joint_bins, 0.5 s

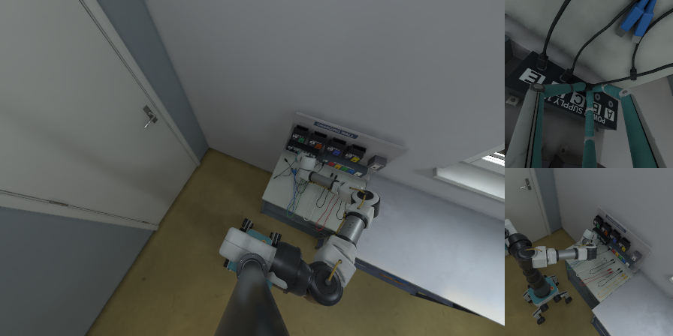R joints 79 25 -122 84 30 -37 4, 746 -40 832, 59 17 -79, -18 98 8, 3, tips 0 -13 195, 2 5 200, -3 5 201. Torso joints 440. Base. Camera 36 19 1943, 38 18 -91, 41 -91 0

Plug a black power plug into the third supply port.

126 130 128 126 126 131 127 130 128 128 128 128 128 128 128 128 128 128 128 128 128
